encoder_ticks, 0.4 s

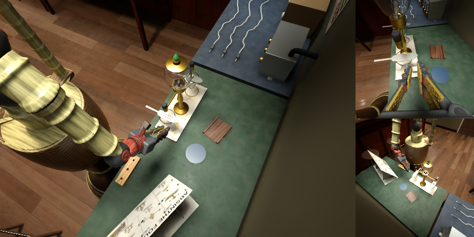R joints 7 1 66 93 -103 -47 -153, 480 148 1037, 16 70 -69, 98 -22 1, 15. Torso joints 401. Base. Camera 727 -133 1862, -23 39 -89, 92 40 -6
2124,2055,2801,3109,881,1510,304,15,401,0,0,2048

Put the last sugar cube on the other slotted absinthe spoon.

2076,2030,2791,3144,849,1500,312,0,401,0,0,2048
